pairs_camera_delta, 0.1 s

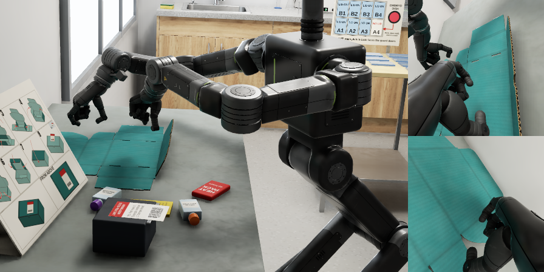R -361 -32 2015, 0 95 32, -89 14 -43, 31, tips 15 15 107, 16 79 108, 6 44 74, -10 40 66, -21 39 59. L -159 -20 1857, -9 95 29, 45 29 -84, 30, tips 16 -16 107, 16 -78 108, 6 -44 75, -10 -40 66, -21 -39 60. Base. Camera 1490, 4 -95 -30

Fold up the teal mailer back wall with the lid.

R: position x=-32 y=-9 z=+16 rotation rx=-0.4 ry=+14.6 rz=+4.1 grip=+1 thumb thumb_x=+0 thumb_y=+0 thumb_z=+0 index index_x=+0 index_y=+0 index_z=+0 middle middle_x=+0 middle_y=+0 middle_z=+0 ring ring_x=+0 ring_y=+0 ring_z=+1 little little_x=+0 little_y=+0 little_z=+0 | L: position x=-6 y=+13 z=+5 rotation rx=-2.2 ry=+12.4 rz=+4.4 grip=+1 thumb thumb_x=+0 thumb_y=+0 thumb_z=-1 index index_x=+0 index_y=+0 index_z=+0 middle middle_x=+0 middle_y=+0 middle_z=+0 ring ring_x=+0 ring_y=+0 ring_z=+0 little little_x=+1 little_y=+0 little_z=+0
